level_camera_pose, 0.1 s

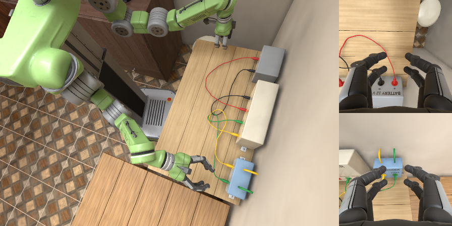R -19 755 -19, 76 58 -30, -36 0 -93, 40, tips 18 -28 147, 18 28 147, -18 28 147, -18 -28 147. L 97 858 606, 5 100 -2, 36 0 93, 40, tips 18 28 146, 18 -28 147, -18 -28 147, -18 28 146. Base. Camera 1847, -19 94 28, 98 20 0
R495689245576558470464500407040t500500500i500500500m500500500r500500500 L524714401505600498536500593040t500500500i500500500m500500500r500500500 B500500500

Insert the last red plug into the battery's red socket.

R495686245576558470464500407040m500500501 L524714402505600498536500593040
